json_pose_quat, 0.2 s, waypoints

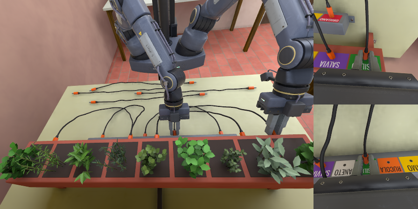R 599 19 50, 42 0 -91, -1 100 -1, 14. L 661 317 158, 41 -1 -91, 2 100 0, 14. Base. Camera 869 2 583, -61 -9 -78, -1 99 -10
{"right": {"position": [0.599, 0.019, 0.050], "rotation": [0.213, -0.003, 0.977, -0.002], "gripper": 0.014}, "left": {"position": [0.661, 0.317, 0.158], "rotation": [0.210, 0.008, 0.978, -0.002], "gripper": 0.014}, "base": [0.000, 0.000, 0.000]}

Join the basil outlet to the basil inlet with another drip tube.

{"right": {"position": [0.606, 0.019, 0.050], "rotation": [0.220, -0.003, 0.976, 0.000], "gripper": 0.000}, "left": {"position": [0.667, 0.316, 0.159], "rotation": [0.219, 0.008, 0.976, -0.002], "gripper": 0.000}}
